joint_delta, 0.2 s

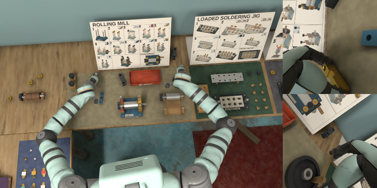R joints 58 53 -48 88 62 -89 73, 620 -293 72, -2 -21 -98, 99 -11 0, 81, tips 13 -10 103, 18 88 105, 3 89 105. L joints 58 44 -55 80 47 -61 28, 650 212 16, 27 38 -89, -82 58 0, 62, tips 13 -3 106, 19 -75 108, 2 -82 105. Torso joints 228. Base. Camera 99 -22 1364, 32 -3 -95, -8 -100 1

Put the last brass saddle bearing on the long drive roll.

R500500500499500500500500t500499500i500502499m500500500 L500500500499499502500485t500476498i498507501m502517499 B500500500
